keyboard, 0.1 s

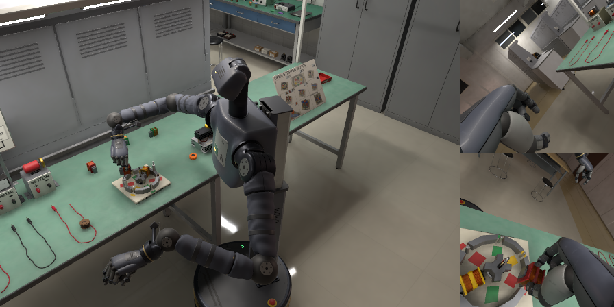R -482 1093 1389, 0 100 0, 29 0 -96, 14, tips 15 27 124, 15 66 125, 6 45 63, -10 43 56, -22 42 51. L -355 1024 714, -39 88 -26, 86 45 25, 23, tips 15 -20 124, 15 -73 125, 6 -43 74, -10 -40 66, -22 -39 59. Base. Camera 1997, 0 59 81, 100 -1 0

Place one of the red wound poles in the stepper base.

R> d1 f5 s1 x14
